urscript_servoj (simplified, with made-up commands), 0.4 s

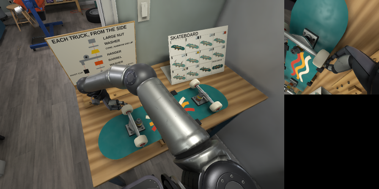R joints 102 -1 41 61 -61 -95 -24, 471 -100 103, -36 -90 -24, 0 26 -97, 3, tips 13 27 104, 13 48 106, 6 38 52, -8 36 46. Torso joints 791. Base. Head -25 52. Camera 120 -32 637, 56 -26 -79, -42 -91 0
servoj([1.7877, -0.0204, 0.7184, 1.0731, -1.0732, -1.6517, -0.4104])
rq_move(246)
set_thumb([0.013, 0.027, 0.104])
set_index([0.013, 0.048, 0.106])
set_middle([0.006, 0.038, 0.052])
set_ring([-0.008, 0.036, 0.046])
set_torso([0.791])
set_base([0.000, 0.000, 0.0000])
set_head([-0.4350, 0.9058])

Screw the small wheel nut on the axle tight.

servoj([1.8129, 0.0216, 0.7444, 1.1144, -1.0575, -1.6143, -0.4243])
rq_move(244)
set_thumb([0.013, 0.025, 0.104])
set_index([0.013, 0.049, 0.106])
set_base([0.000, 0.000, 0.0001])
